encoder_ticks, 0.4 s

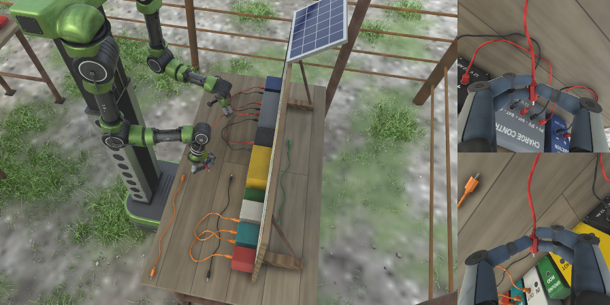R joints -13 -13 107 -18 -111 -40, 380 -166 961, 23 17 -96, 60 75 28, 6, tips 0 -12 127, 12 11 130, -12 12 131. L joints -17 -9 101 -28 -110 -42, 404 176 953, 23 -3 -97, -53 83 -15, 6, tips 0 11 127, 12 -11 131, -12 -12 130. Torso joints 838. Base. Camera 648 -910 2248, -12 55 -83, 98 22 0
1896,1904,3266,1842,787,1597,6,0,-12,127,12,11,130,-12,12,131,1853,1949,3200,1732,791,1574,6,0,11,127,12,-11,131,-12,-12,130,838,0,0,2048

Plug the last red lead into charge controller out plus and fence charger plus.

1880,1990,3171,1761,829,1409,0,0,-4,124,12,3,126,-12,4,127,1832,2061,3055,1621,825,1382,0,0,4,124,12,-4,127,-12,-5,126,838,0,0,2048
